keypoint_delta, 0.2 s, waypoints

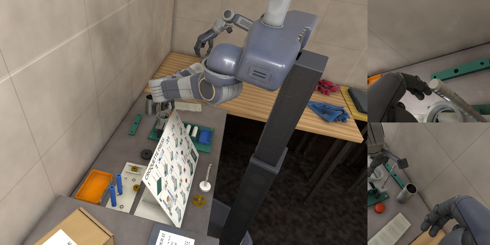R 170 587 1330, 0 100 0, -97 0 -23, 27, tips 15 26 124, 24 68 126, 6 68 125, -10 40 66, -22 39 60. L -22 806 1074, 0 100 0, 96 0 29, 82, tips 15 2 124, 24 -95 125, 7 -96 125, -10 -41 66, -21 -39 59. Base. Camera 1744, 7 63 77, 99 -10 0

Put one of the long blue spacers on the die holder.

R500500500500500500500500500t500500500i500500500m500500500r500500500l500500500 L495461506478500493520500507t500488500i500512500m500512500r500500500l500500500 B500500500
